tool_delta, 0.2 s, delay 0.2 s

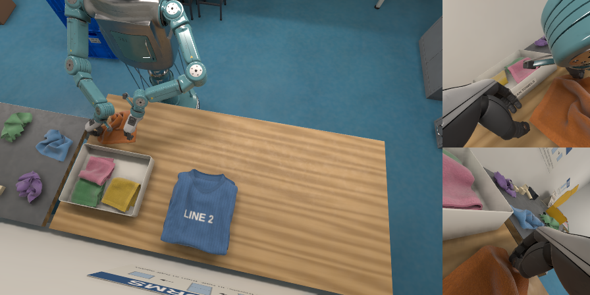R -683 1187 553, -6 100 -1, -97 -6 -22, 0, tips 13 51 119, 20 54 124, 4 52 122. L -470 1109 530, -23 97 8, 34 0 94, 30, tips 15 -24 125, 21 -69 125, 4 -70 126. Base. Camera 1982, -1 93 37, 100 1 0

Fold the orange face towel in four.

R499500504500499500500t505516492i500483493m501494498 L500500500500500500499t500500500i500500500m500500500 B500500500
